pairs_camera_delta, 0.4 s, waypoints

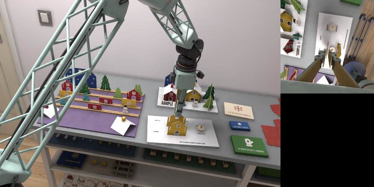R 184 85 1192, -5 82 57, -4 57 -82, 11. Camera 857, 5 -82 -57

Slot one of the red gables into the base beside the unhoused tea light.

position x=-27 y=-65 z=-9 rotation rx=+0.1 ry=+0.5 rz=+0.2 grip=+11
